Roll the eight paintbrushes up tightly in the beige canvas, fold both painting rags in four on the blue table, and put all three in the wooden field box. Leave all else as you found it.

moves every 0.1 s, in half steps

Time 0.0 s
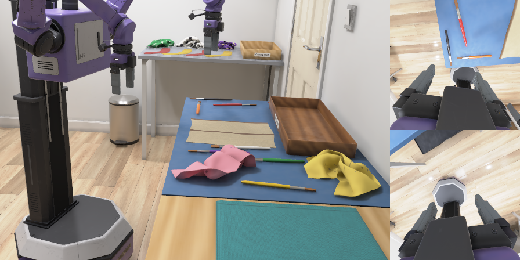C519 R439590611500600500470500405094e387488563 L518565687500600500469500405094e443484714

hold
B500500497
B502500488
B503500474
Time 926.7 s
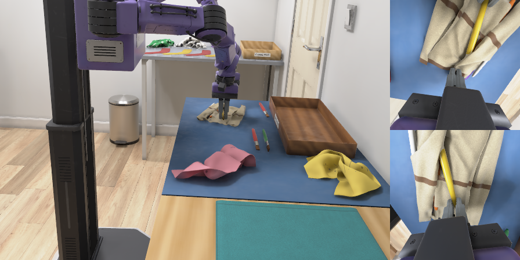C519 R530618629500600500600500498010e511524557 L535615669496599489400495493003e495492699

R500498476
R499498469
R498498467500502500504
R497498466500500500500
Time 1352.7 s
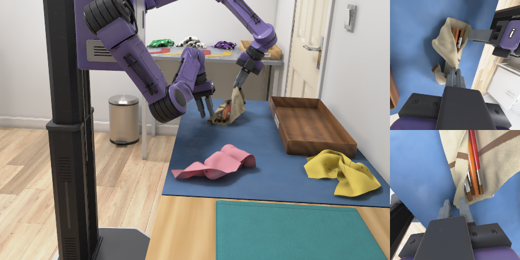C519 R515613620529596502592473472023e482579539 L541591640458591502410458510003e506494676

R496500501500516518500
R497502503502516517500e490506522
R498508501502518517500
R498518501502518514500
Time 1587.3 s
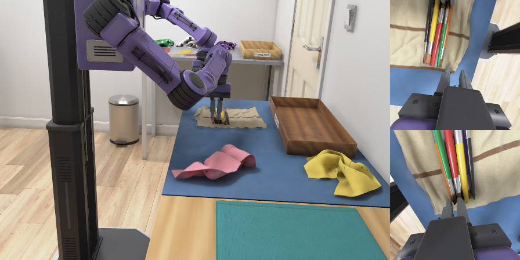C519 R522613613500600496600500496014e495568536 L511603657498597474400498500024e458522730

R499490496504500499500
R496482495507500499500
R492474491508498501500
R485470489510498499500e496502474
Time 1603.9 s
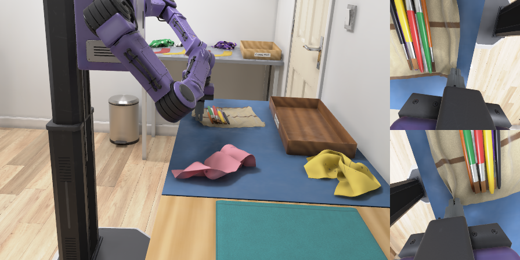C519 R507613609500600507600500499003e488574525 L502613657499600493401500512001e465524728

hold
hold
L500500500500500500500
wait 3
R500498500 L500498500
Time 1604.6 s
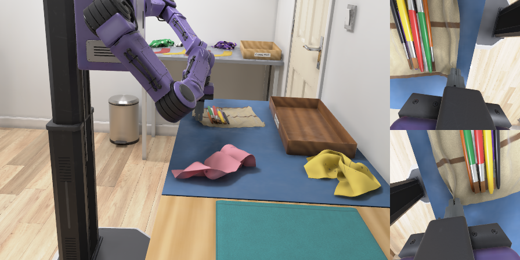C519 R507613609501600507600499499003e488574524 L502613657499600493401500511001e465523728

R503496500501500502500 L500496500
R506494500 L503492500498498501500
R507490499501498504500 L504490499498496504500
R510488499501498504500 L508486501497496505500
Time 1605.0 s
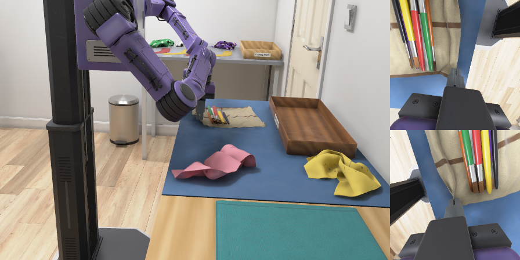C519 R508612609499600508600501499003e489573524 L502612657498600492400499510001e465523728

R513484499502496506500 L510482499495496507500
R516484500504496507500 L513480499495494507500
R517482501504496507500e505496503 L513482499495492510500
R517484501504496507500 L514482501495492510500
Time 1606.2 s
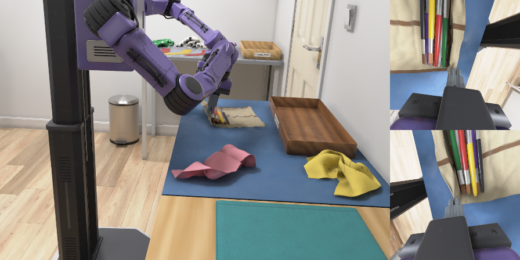C519 R516606610483598514598517506003e494569526 L511605658481597483402480499001e470520726

R523496502505498514500 L525496502496494517500
R521498500506498516500 L524498503496494520500e527502485
R520502501507498518500 L524502503497494518500e534504481
R521504503506498519500 L523504502499494520500e534510478
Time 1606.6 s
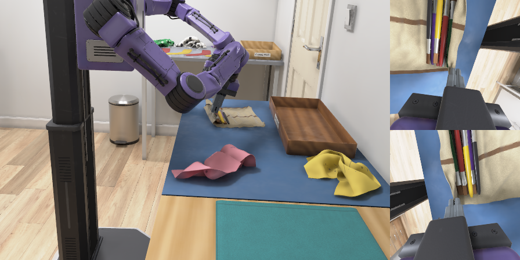C519 R520605610472595517596527508003e495568529 L515604658470593480405468496001e475520724

R523506502506498519500 L524506500499494520500e540504476
R521506500506498519500 L523508502498494523500e539506474
R520506501506498519500 L524508503500494521500
R520506501504498520500 L523508502500496521500
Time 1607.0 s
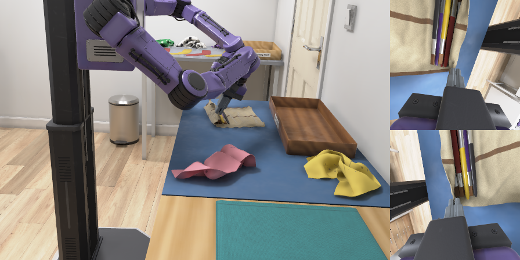C519 R524607610461590519592538510003e496567532 L519605659459588478410457493001e482521719

R518508503503500521500 L520510501501496523500
R515510502503500521500 L517512501503496521500
R514510501501500520500 L517512501503496521500
R511508501502500517500 L514512501503498519500
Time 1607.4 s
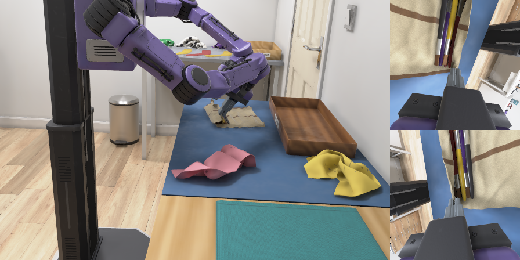C519 R527608611450584520587549511003e498564536 L522607659448583477417445490001e489522714

R507508499502500514500 L510510499502498514500
R506506500501500510500 L506506500502498511500
R504504499501500507500 L503504500
hold
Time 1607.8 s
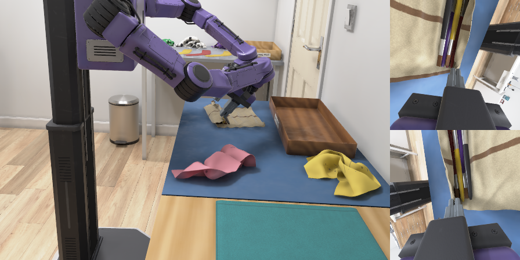C519 R528609611445581520583554511003e499563539 L524609659443579478421440489001e493524710

hold
L500500500
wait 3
R500500500498500501500
L500500500
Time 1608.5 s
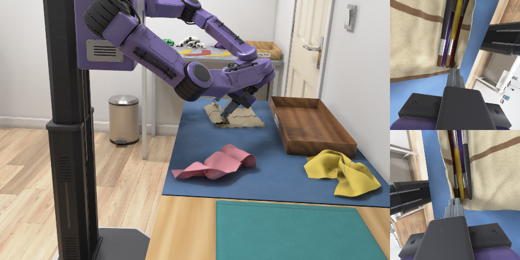C519 R528609611445581520583554511003e499563540 L524609659443579478421440489001e493524710

R500500500500500503500 L503500500500500503500
R502502499501502504500 L504502502501500504500
R504502499502502506500 L506504500501500507500
R504504499504502507500 L507504502501500507500
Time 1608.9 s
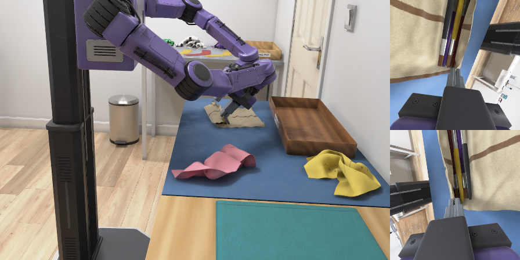C519 R528610611443580521582556511003e500562540 L524609659442578478422439489001e494524709

R506504500504502507500 L507504502499500508500
R506504500504502507500 L507506502499500508500
R506504500504502507500 L507506502499500508500
R504504499502502509500e508490506 L507506502501500507500
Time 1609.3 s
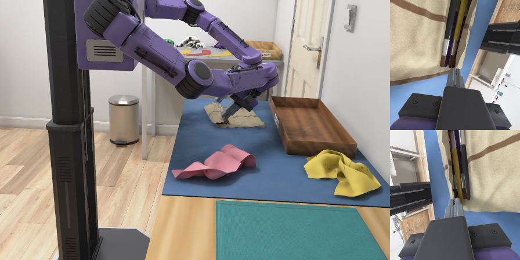C519 R529610611439576523579560511003e500562542 L526610660437575478425434489001e496526706

R504504499 L507506502501500507500
R506504498500500506500 L505506503
R504506499501500504500 L505506503501500504500
R504506499501500504500 L503506503501500504500
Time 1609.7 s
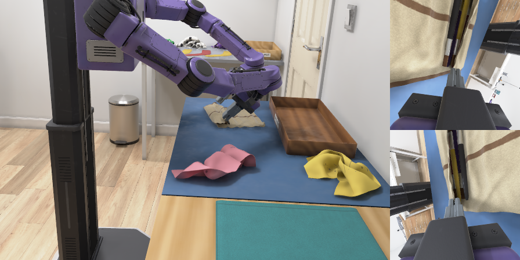C519 R530611611437574524577563511003e501560543 L527611660435573478428432489001e498527704

R503504500 L504506502
R503502500500500503500
hold
hold
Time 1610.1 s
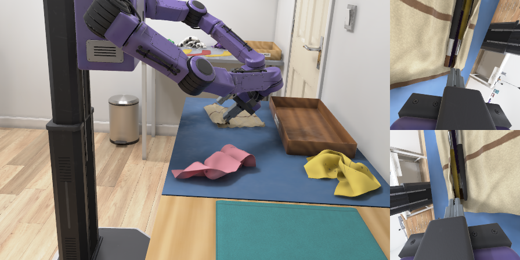C519 R530612611436573524576564511003e501559545 L527612660434572478428431489001e499528702

hold
hold
hold
hold
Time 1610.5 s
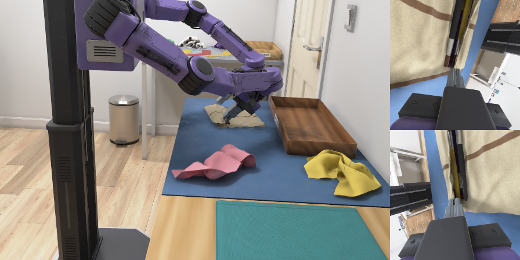C519 R530612611436573524576564511003e501559545 L527612660434572478428431489001e499528702

hold
hold
hold
hold
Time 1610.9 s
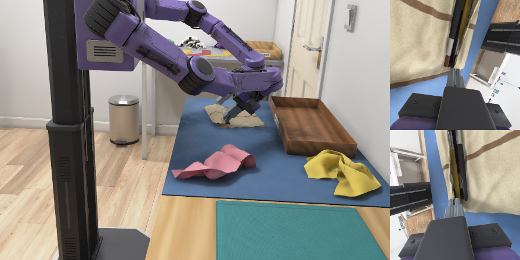C519 R530612611436573524576564511003e501559545 L527612660434572478428431489001e499528702

hold
hold
hold
hold
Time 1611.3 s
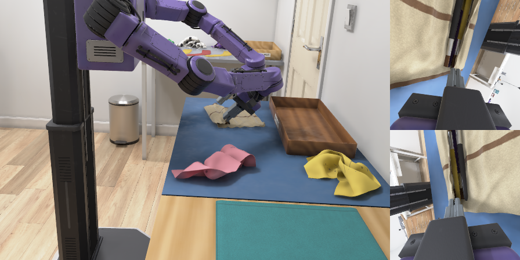C519 R530612611436573524576564511003e501559545 L527612660434572478428431489001e499528702

hold
hold
hold
hold
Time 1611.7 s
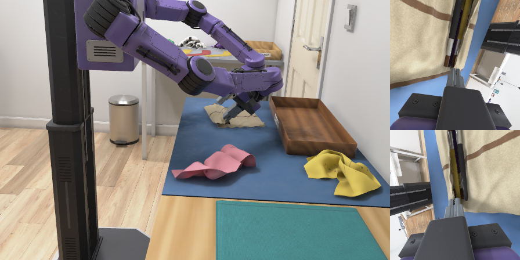C519 R530612611436573524576564511003e501559545 L527612660434572478428431489001e499528702

R497498500499500493510
R494496500500500484511
R493496498500500479500
R493496498499500477500
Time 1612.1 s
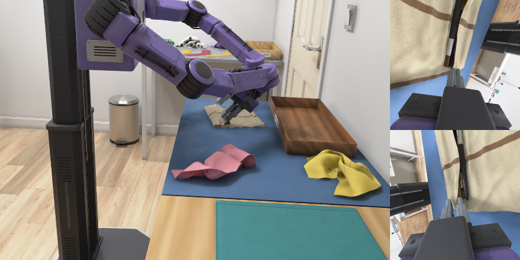C519 R530611611441577524581558511014e501561541 L527612661434572478428431489001e499528702

hold
hold
R500500500500500497500
R500500500499500496500
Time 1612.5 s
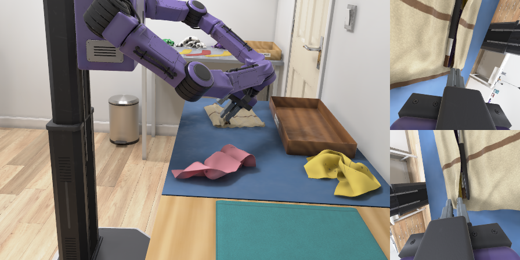C519 R529611611447581523584552510014e500562538 L527612661434572478428431489001e499528702

R502500499499498493500
R503502500498498491500
R504502502497498487500e495506497
R504502502497498484500
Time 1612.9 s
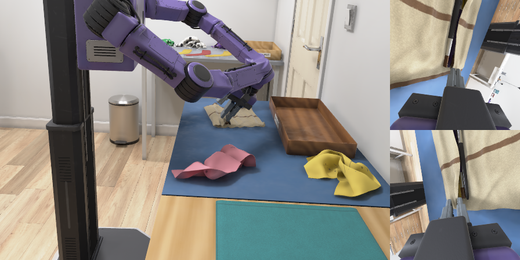C519 R530611611451585522587547511014e500562537 L527612660434572478428431489001e499528702

R504504502496498483500
R506504500496498483500
R508504501494498481500
R510504502494498481500
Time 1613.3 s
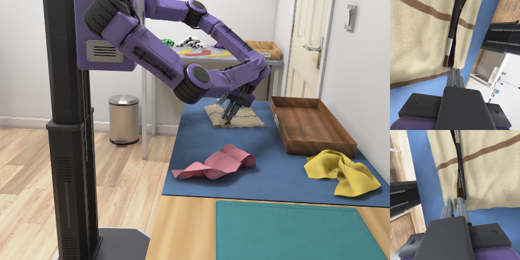C519 R531612611460590519592538511014e499563536 L527612660434572478428431489001e499528702

R515504502493498482500
R520506504493498482500e501500510
R525506505493498482500e500498516
R527506503493498482500e502498514
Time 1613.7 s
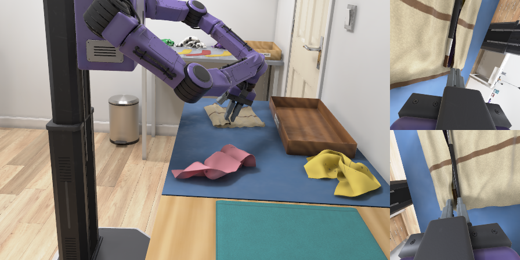C519 R535613611470594515595529510014e499563537 L527612660434572478428431489001e499528702

R528502502496498483500e502496509
R530496498498500483500e503496500
R530488495501500483500e502498490
R527482492503502482500
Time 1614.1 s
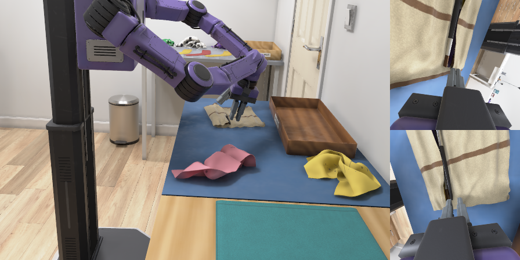C519 R539612611479597513597520510014e500562538 L527612660434572478428431489001e499528702

R519476489508502482500
R511472485511502485503
R504472478514502488500
R500472473514502488500
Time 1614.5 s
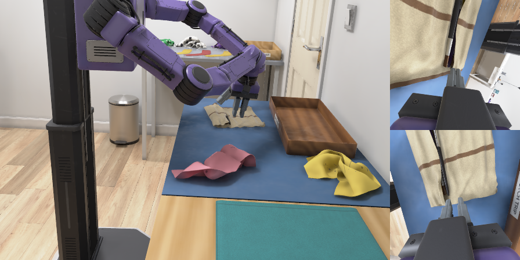C519 R542608609488597520599510510017e499563531 L527612660434572478428431489001e499528703

R499474472512502489500e482512452
R499478474511500491500
R499484480
R498490489506500498500
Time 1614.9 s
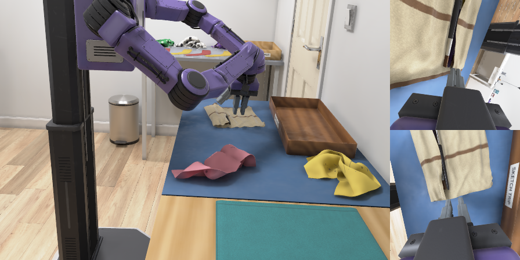C519 R541604604493596525599505510017e497564524 L527612660434572478428431489001e499528702

R499494493
hold
hold
hold
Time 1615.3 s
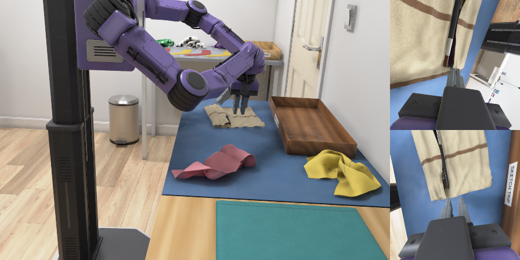C519 R541604604493596527599505510017e496565522 L527612660434572478428431489001e499528702

L497498500499500493508
L494496500498500486513
L493494501499500480500
L494494500499500477500
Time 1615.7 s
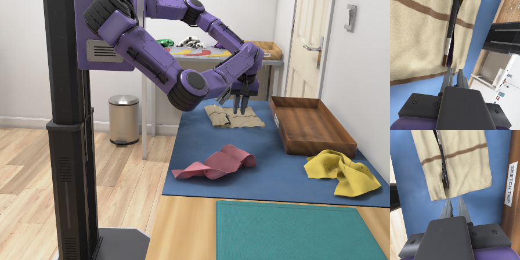C519 R541604604493596527599505510017e496565522 L526611661440577478423437489014e496526706

hold
hold
L500500500500500497500
L502502499500500497500
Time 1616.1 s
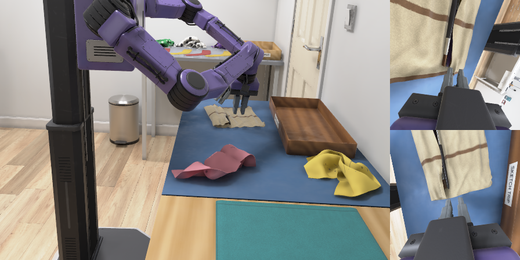C519 R541604604493596527599505510017e496565522 L526611660444580478420441489014e494525709

L500502500500502494500
L500502500502502490500
L500502500502502487500
L503502497504502486500e488500513
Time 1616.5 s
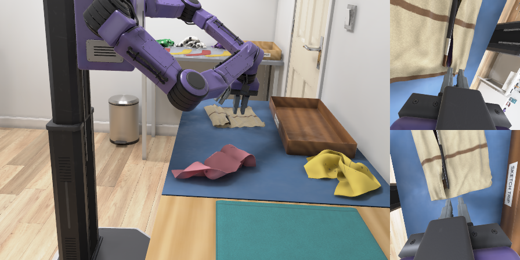C519 R541604604493596527599505510017e496565522 L526611660449583479416446489014e493524710

L504504499504502483500
L507504499506502482500
R501500502499500498500 L508504501504504480500
R503500503 L508504501504504483500
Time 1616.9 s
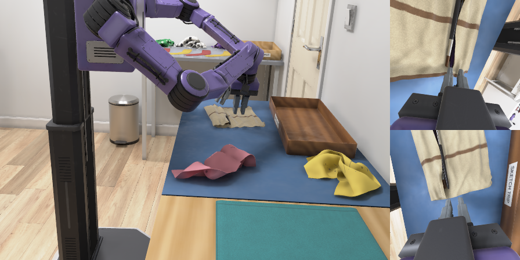C519 R541604604493596526599504510017e497565522 L528612660458589482411455489014e491524712

R508500506497500497500 L510504499504502483500
R512498511498500494503 L514506501506502482500
R519498515498500494500 L520506501506502482500
R520498517498500494500 L525506502506502482500
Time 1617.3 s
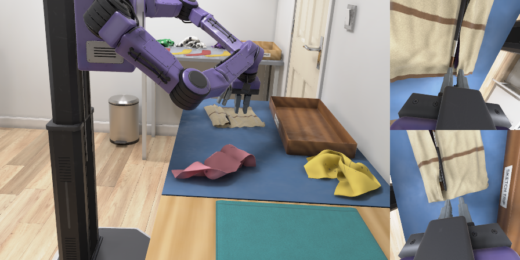C519 R543604605496597525599502510020e498564524 L530613660465593485407464489014e490523713

R521498518 L530504501506502482500
R521498518499500496500e507492529 L531500502504502483503
R523498520499500496500e507492529 L532492504501500483500e492498507
R524498519e507492529 L532482506497500481500
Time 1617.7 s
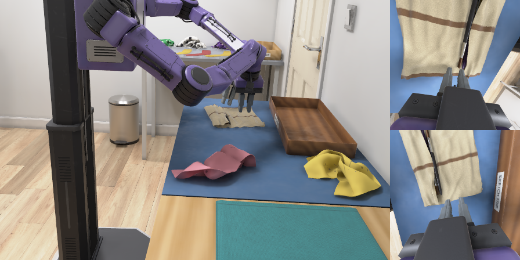C519 R547603609498597524600500510020e499563528 L535613661476596488404474489017e490522713

R521498518497500497500e508492527 L534476505494500481500
R521496518499500496503 L535472504494500481503
R521496518498500494500 L538472501493498482500
R524498519 L541474499493498482503
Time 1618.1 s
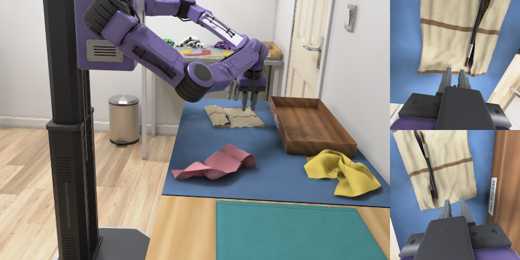C519 R551603612500597523599498510023e500561533 L541608662486598484402485490023e487521715

R524498519498500494500 L541474499493500482500
R523498520 L540476500494500484500
R521496518498500494500 L534478500494500487500
R519496515498500494500 L528480499495500488500
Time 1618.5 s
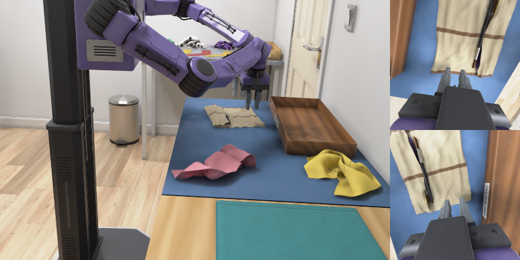C519 R555602616502598522599495510023e502559537 L548604662495598481401493490023e486520716

R512498511498500494500 L521486497495500491500
R507500505 L514490498
hold
L503498500
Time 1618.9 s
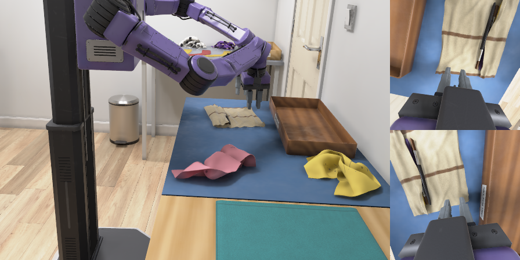C519 R556602617504598521599494510023e503558539 L550603662498598479401496490023e486520717

hold
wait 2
R503502500499500498500 L503502500502500499500
R507506499496500498503e499502511 L506506500503500497500
R513512499495500497500 L511512501506502498500
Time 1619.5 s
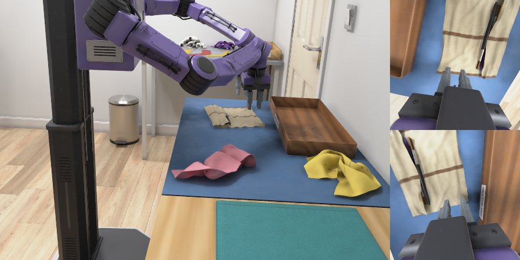C519 R557603617505598520599493510026e503558540 L551603662499598480401497490023e486520716

R517516498493502498500 L517518501507504499500
R521522497493502498500 L521522503507504499500
R524524497490500498500 L524524503507504499500
R521526497 L521526503507504499500
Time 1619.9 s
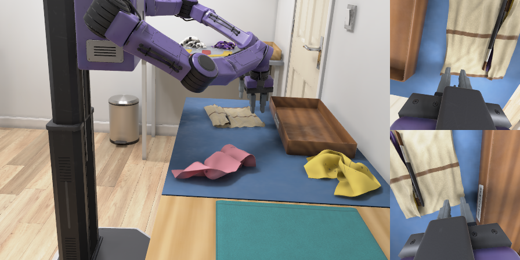C519 R560606616506599516599493510026e503557543 L554607662499599484400497492023e489521713

R520526499492500497500 L521526503509504498500
R520526499493502498500 L518526503509504498500
R517528498492502497500 L518526503509504498500
R517530498493500498500e495498528 L515530502507504499500e515518481
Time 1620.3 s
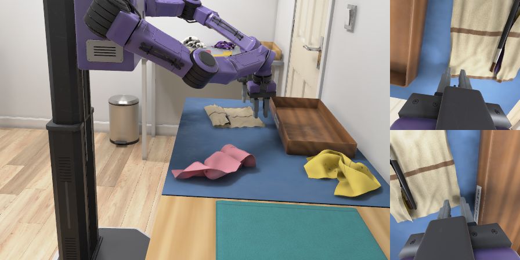C519 R564611616507599510599492510026e504555548 L558612663499599489400498495023e493522710

R514530498492500497500 L515532502507504499500
R511530498493500498500 L513532502507504499500
R509528498492500497500 L508528501507504499500
R504524499 L504524502507504499500
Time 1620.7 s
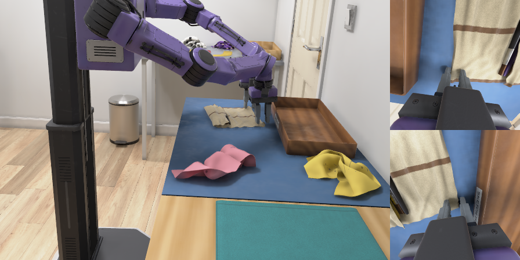C519 R566616616508599507599491510026e503554552 L560617663499600492400498497023e496525707

R503518500 L503516500
R500510500499500498500
R500504500
hold
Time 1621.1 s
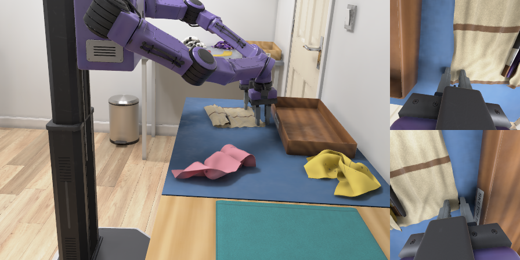C519 R566618616509599505599490511026e503554553 L560618663499600495400499498023e497526705

hold
R500502500500500500496 L499502498500500500496
R497504500
R497504500500500500496 L500502500500500500496
R497504500 L498502501
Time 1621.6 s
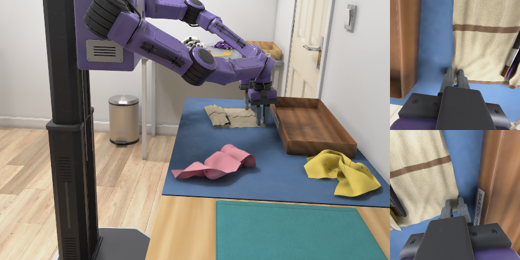C519 R566618616509599505599490511018e503554553 L560619663499600495400499498015e497526705

R496504498500502500496 L498502501500500500496
hold
R496504498500500500496 L500500500500500500497
L500500500
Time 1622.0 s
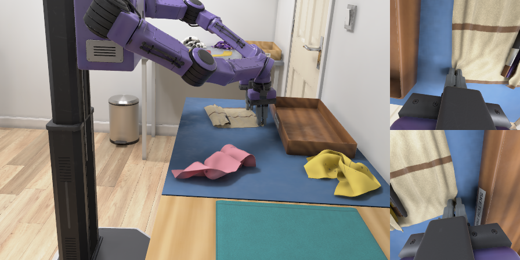C519 R565618616509599505599490510009e503555553 L560619663499600495400499498006e497526706

R497504500500500500497 L500502500500500500497
hold
R499502498500500500497
hold
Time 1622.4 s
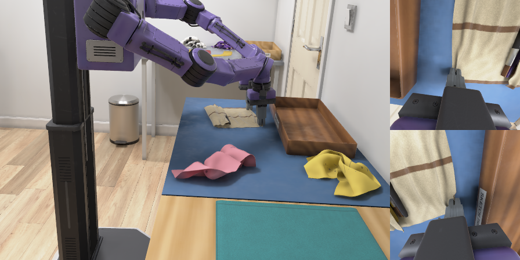C519 R565618616510599505599490510002e503555552 L559619663499600495400499498002e496525706

hold
R499502498501500502505 L500500500500500500505
R499500498 L500498500
R499496498 L500494500
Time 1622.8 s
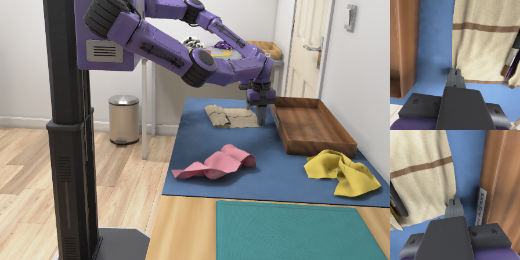C519 R565618616509599505599490510003e503555552 L559618663500600495400499498002e496525706

R500490500 L500490500498500501500
R500484500 L499484498
R497480500503500500500 L497480500497498500500
R497476500 L496478498
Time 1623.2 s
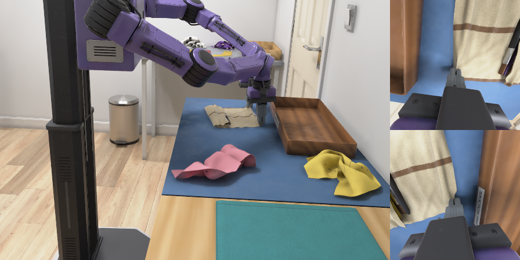C519 R565616616509599506599490510003e503555551 L559616663499600494400499498002e496524706

R496474498504500502500e501504489 L493476498497498500500
R494470500 L492472497
R492468499503500503500 L493468498496498501500
R489464499504500502500 L490466498
